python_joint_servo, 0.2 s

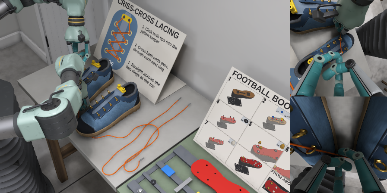R joints 102 17 -103 103 -104 81 -24, 457 19 32, 2 18 -98, -7 -98 -18, 11, tips 0 24 111, 7 3 146, -7 3 146. L joints 103 41 -88 95 -89 99 -120, 483 130 146, -13 -43 -89, -78 -51 36, 9, tips 0 -27 101, 6 -1 144, -5 -1 144. Torso joints 202. Base. Camera 461 -954 1000, 18 69 -70, 97 -26 0
right.servo_j([1.784, 0.290, -1.792, 1.801, -1.811, 1.410, -0.427])
right.gripper.move(0.011)
right.move_thumb(0.000, 0.024, 0.111)
right.move_index(0.007, 0.003, 0.146)
right.move_middle(-0.007, 0.003, 0.146)
left.servo_j([1.790, 0.722, -1.544, 1.660, -1.560, 1.730, -2.087])
left.gripper.move(0.009)
left.move_thumb(0.000, -0.027, 0.101)
left.move_index(0.006, -0.001, 0.144)
left.move_middle(-0.005, -0.001, 0.144)
torso.move(0.202)
base.move(0.000, 0.000, 0.000)

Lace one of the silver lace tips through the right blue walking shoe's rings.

right.servo_j([1.785, 0.292, -1.793, 1.803, -1.809, 1.410, -0.433])
right.gripper.move(0.008)
right.move_thumb(0.000, 0.024, 0.112)
right.move_index(0.006, 0.003, 0.146)
right.move_middle(-0.006, 0.003, 0.146)
left.servo_j([1.778, 0.725, -1.544, 1.670, -1.563, 1.717, -2.079])
left.gripper.move(0.016)
left.move_index(-0.008, 0.000, 0.136)
left.move_middle(0.012, 0.001, 0.134)
